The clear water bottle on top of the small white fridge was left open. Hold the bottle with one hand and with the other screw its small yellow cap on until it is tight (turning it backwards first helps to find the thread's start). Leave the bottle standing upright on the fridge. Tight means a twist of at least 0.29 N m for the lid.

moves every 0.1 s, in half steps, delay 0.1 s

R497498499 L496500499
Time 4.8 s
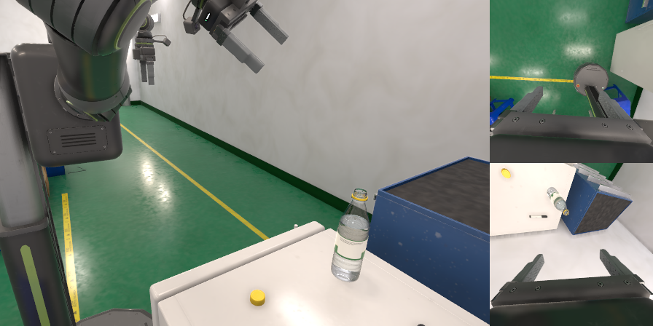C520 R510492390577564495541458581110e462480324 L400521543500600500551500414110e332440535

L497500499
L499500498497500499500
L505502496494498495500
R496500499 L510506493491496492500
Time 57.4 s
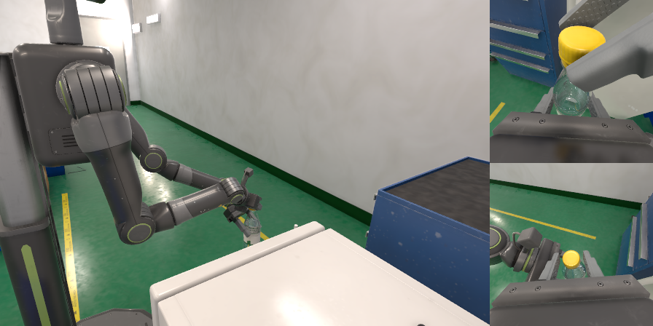C520 R509625492536561570589500454045e427598414 L511652488563559449437501423059e413585501

hold
R497498499500500500493
hold
R498498501500500500493
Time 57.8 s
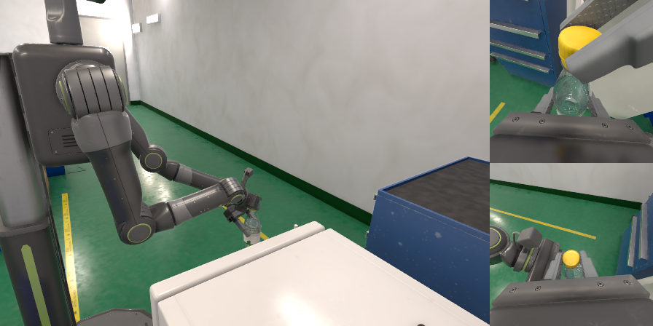C520 R509625492536561570589500454033e427598414 L511652488563559449437501423059e413585501

hold
hold
hold
hold
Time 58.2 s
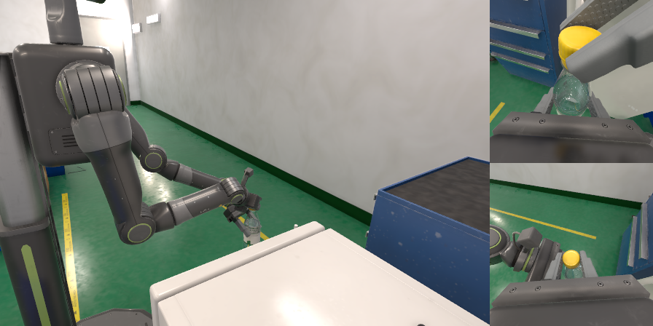C520 R509625492536562570589500454032e427598414 L511652488563559449437501423059e413585501

hold
hold
R496498501
hold
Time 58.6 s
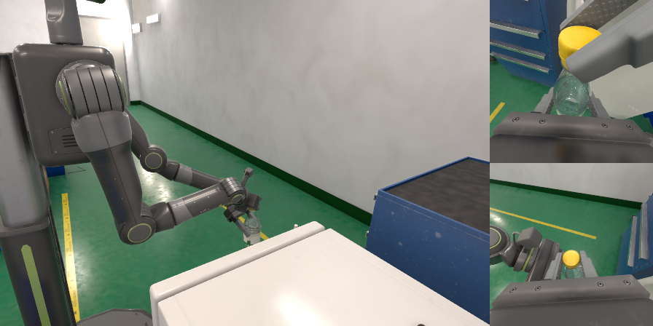C520 R509625492536562570589500454032e427598414 L511652488563559449437501423059e413585501

hold
hold
R498498501 L497496499500500500540
L497498499500500500540
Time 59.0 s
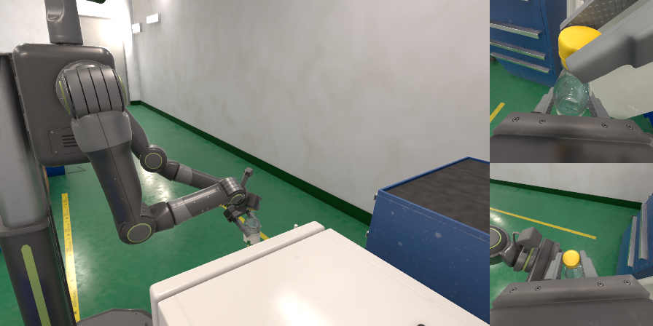C520 R509625492536562570589500454032e427598415 L511652488563559449437501423059e413585502

L497496499502500499540
L497496499502500499540
L497496497500500500540
hold
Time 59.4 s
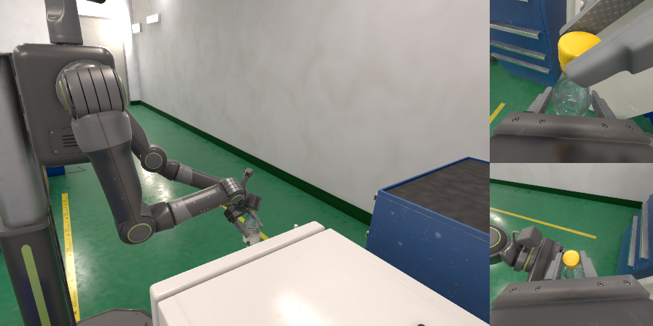C520 R509626492536562570589501454032e427598415 L512652488563559449436502423081e414584501

hold
L496498501
L493496504
L485494513503498501500
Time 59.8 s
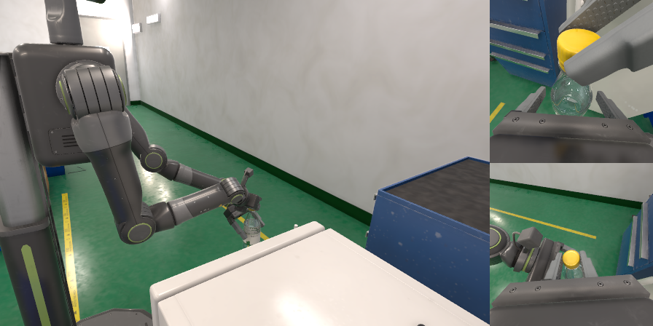C520 R509626493536562570589500454032e427598415 L511652488563559449437501423100e414584501

R497490499 L472494525503496503500
R500482494500502500500 L459492542503494503500
R505466488500504500500 L446490556504490505500
R507446483501506497500 L437490568504488507500
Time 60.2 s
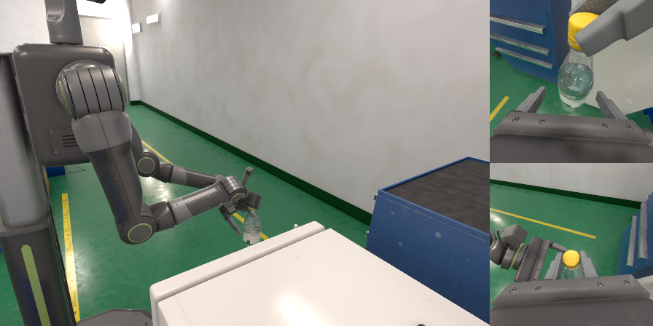C520 R509623492536562569588501453032e427598415 L505651496563562453439502420100e406589501

R511424476501508497500 L437490568504490507500
R515410468500510500500 L442490562504490505500
R519400467500510500500 L454492548503492503500
R520398464502510499500 L472494530503494503500
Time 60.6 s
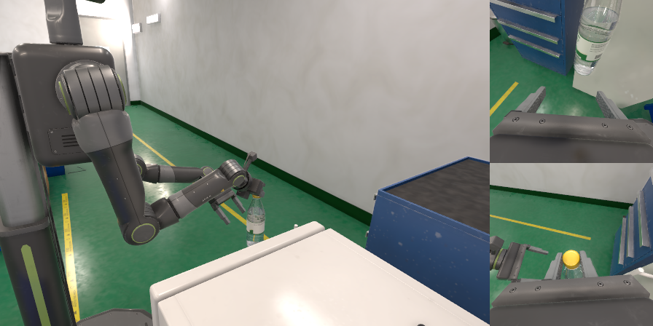C520 R512607486541562567585500448032e430598414 L492649510564566460446501416100e393595502

R520396464502512499500 L486496515
R520398464499512498500
R522398464499512498500
R523400459502512499500 L497498499
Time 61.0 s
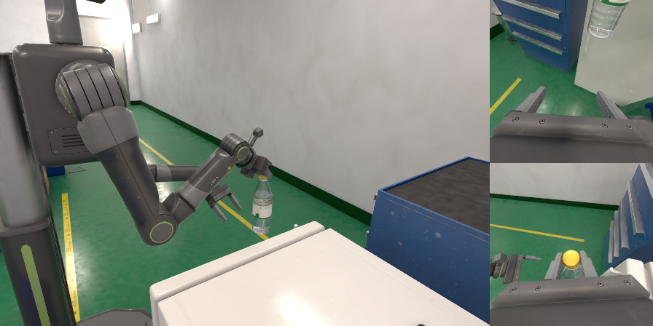C520 R517585478547562563580500440032e442597412 L489648513564567462448501415100e389596503

R527404452502514499500
R530412442499518498500 L497498499
R536422434499520498500
R542432426502524499500
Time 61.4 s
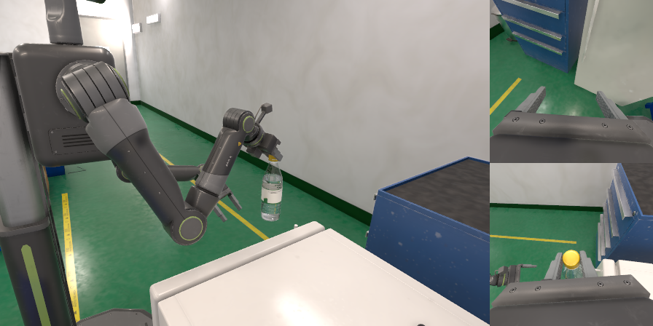C520 R524566467554562557572500431032e462591405 L489648513564567462448501415100e389596503

R547442416502526499500
R549456409499528498500
R551468407499530498500
R551478407500530500500
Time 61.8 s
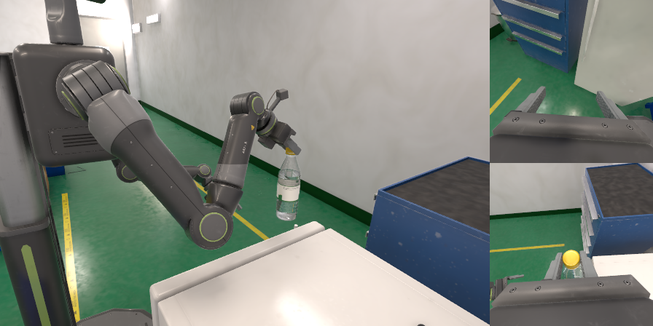C520 R535555448564562545557500418032e479579385 L489648513563567462448502415100e389596503

R552488404500530500500
R551492402499532498500
R551494402499532498500
R551494402499530498500
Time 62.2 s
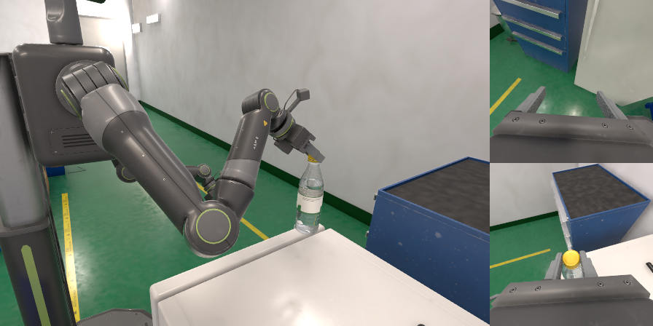C520 R548553427573562529536501407032e483567363 L489648513563567462448502415100e389596503

R549496403499530498500
R546496406499530498500
R543502415499528498500
R536510426499524498500
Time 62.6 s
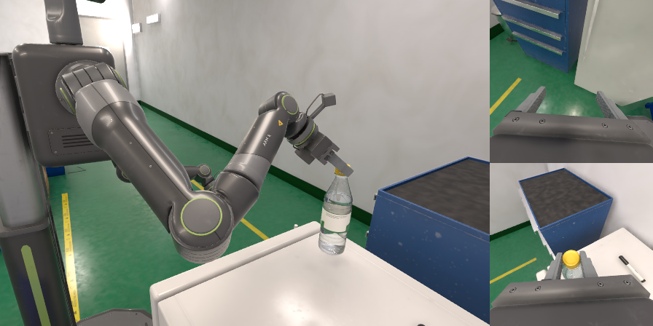C520 R559554406578562511514501401032e482555347 L489648513563567462448502415100e389596503

R526518444500518500500
R516526464500512500500
R505528482
R498522494499502498500
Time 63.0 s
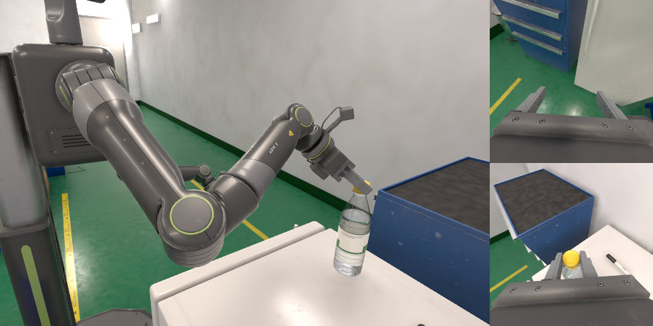C520 R566559395578562502502501400032e479553342 L489648513563567462448502415100e389596503

R496512499
hold
hold
hold
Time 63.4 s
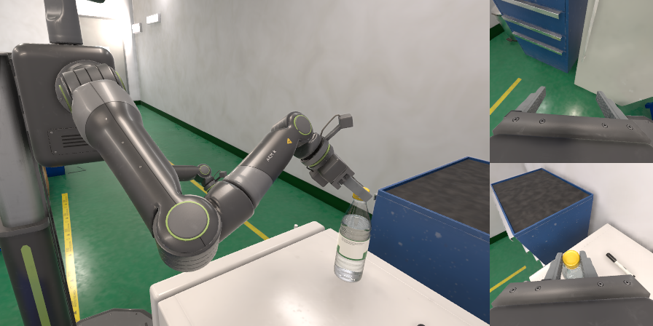C520 R565562395579561502502500400032e478555342 L489648513564567462448502415100e389596503

hold
hold
L498500501
L499500503
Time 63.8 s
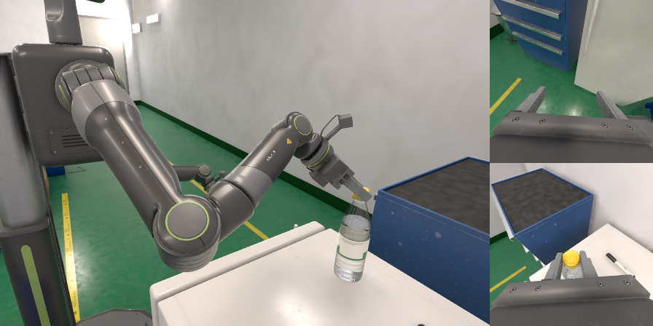C520 R566562394579561502502500400032e478555342 L489648513563567462448502415100e389596503

hold
hold
hold
R496496501
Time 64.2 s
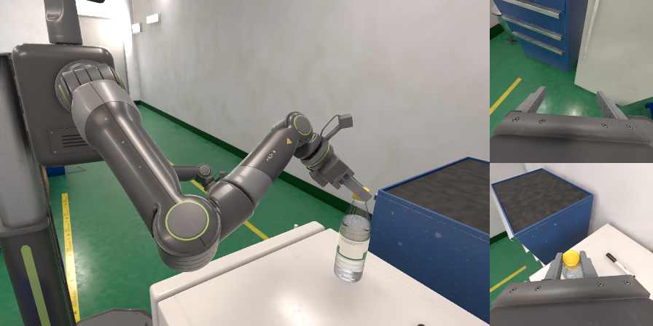C520 R565562394579561502502500400032e478555342 L489649513563567462448502415100e389596504

hold
hold
hold
hold
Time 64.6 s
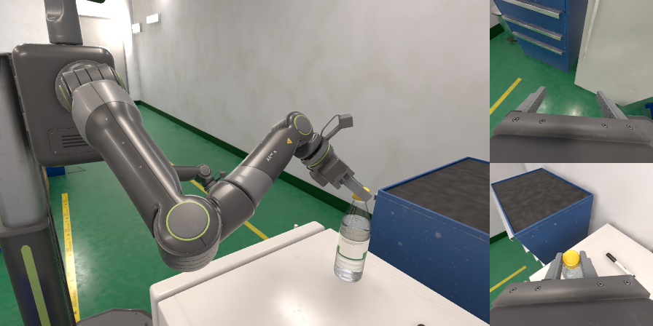C520 R566562395579562501502500400032e478555342 L489649513563567462448502415100e389596504

hold
hold
hold
R496496501500500500534
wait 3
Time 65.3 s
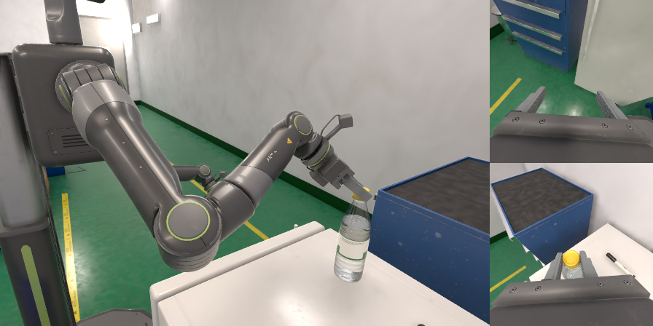C520 R566562395579562501502500400032e478555342 L489649513563567462448502415100e389596504

hold
R496498499
hold
hold
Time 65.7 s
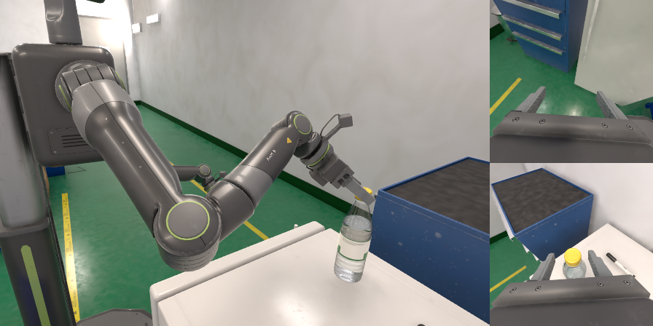C520 R565562395579562502502500400066e478555342 L489649513564567462448502415100e389596504

R496496499
R487490500
R475480499
R454460500
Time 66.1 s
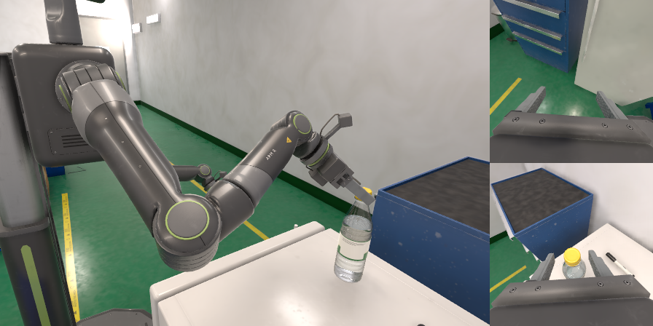C520 R565561394579562501502500400066e478554341 L489649513563567462448502415100e389596504

R437444501
R429436501
R433440500
R451456498 L498500501
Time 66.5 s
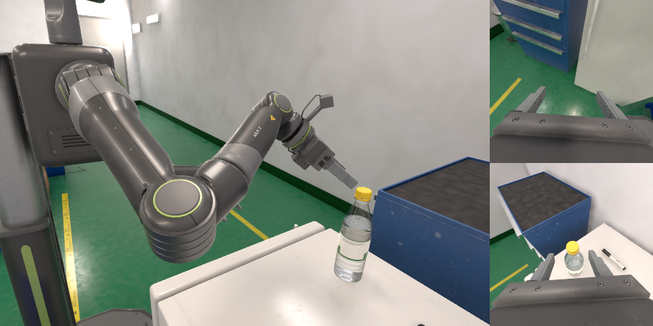C520 R553551394579561501502500400066e477542333 L489649513564567462448502415100e389596504

R470474499
R485488500
hold
hold
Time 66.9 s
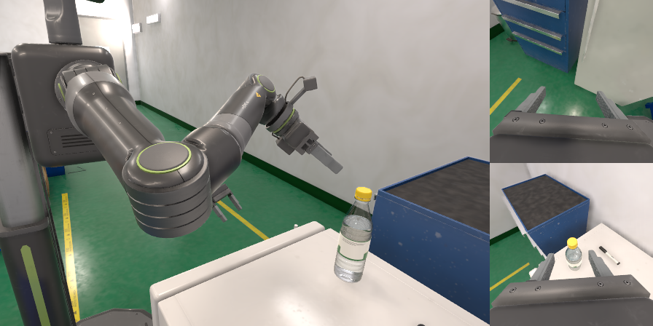C520 R546545394579561501502500400066e476530328 L489649513564567462448502415100e389596504

hold
R496496499
hold
hold
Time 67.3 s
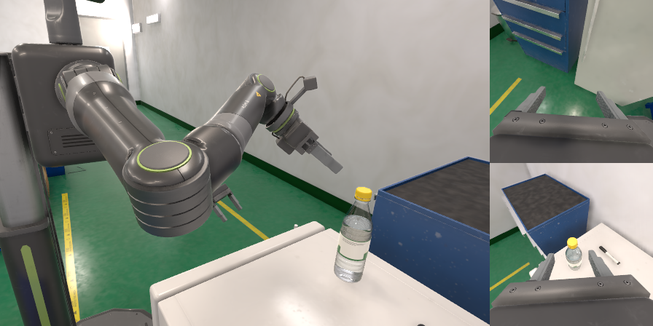C520 R546545394579562501502500400066e476530328 L489649513564567462448502415100e389596504

hold
hold
hold
hold
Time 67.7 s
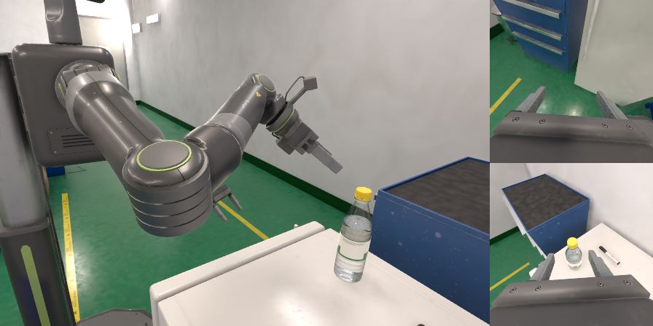C520 R546545394579562501502500400066e476530328 L489649513563567462448502415100e389596504

hold
hold
L498498501
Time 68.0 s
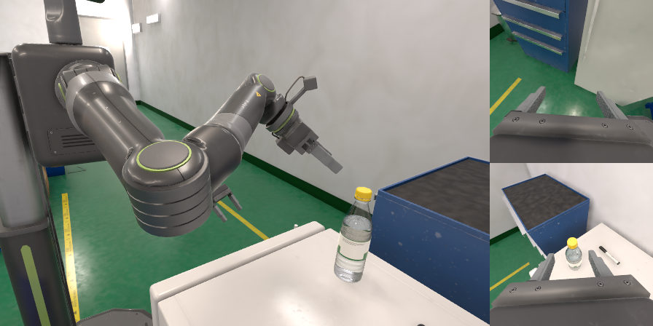C520 R546545394579562501502500400066e476530328 L489649513564567462448502415100e389596504

done
